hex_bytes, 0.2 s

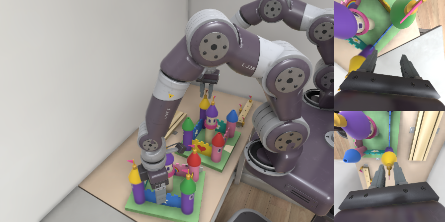R 161 579 911, 0 100 0, -95 -1 33, 26. L -51 614 431, 1 100 0, 34 -1 -94, 64. Base. Camera 784, -2 59 81, 100 3 0

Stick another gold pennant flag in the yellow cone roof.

8068007F1800800800B927FD7F980280080080050C800800800
